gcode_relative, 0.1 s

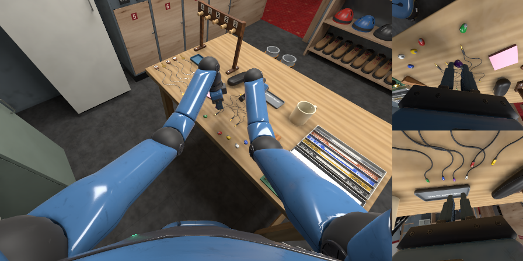R 773 -341 58, 46 -46 -76, 71 71 0, 17. L 655 -116 87, 6 -28 -96, 100 9 3, 20. Camera 102 0 686, 56 -1 -83, -1 -100 0

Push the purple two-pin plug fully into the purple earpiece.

T1 G91 G1 X-0.9 Y0.6 Z-3.4 A-0.8 B-0.7 C0.0 S17.0
T2 G91 G1 X0.0 Y-0.1 Z0.0 A0.0 B0.0 C0.0 S0.0
